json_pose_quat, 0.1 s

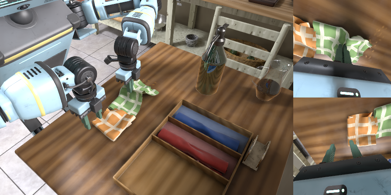R 467 -44 866, 0 -1 -100, -5 100 -1, 45. L 427 195 814, 0 1 -100, -12 99 1, 2. Base. Camera 897 -307 1446, -43 56 -71, 80 60 0
{"right": {"position": [0.467, -0.044, 0.866], "rotation": [0.000, -0.025, 1.000, -0.003], "gripper": 0.045}, "left": {"position": [0.427, 0.195, 0.814], "rotation": [0.000, -0.058, 0.998, 0.004], "gripper": 0.002}, "base": [0.000, 0.000, 0.000]}

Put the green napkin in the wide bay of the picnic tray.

{"left": {"position": [0.428, 0.185, 0.825], "gripper": 0.000}}
